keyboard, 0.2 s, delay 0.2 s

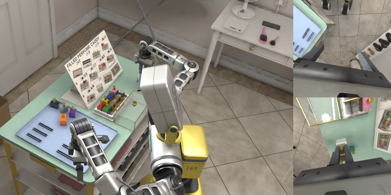R 127 1278 1559, 1 100 1, -91 0 41, 15. L -116 1099 761, 0 100 0, 4 0 -100, 110. Base. Camera 2207, 8 69 72, 99 -12 0

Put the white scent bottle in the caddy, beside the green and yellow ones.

R> a39 s37 x15
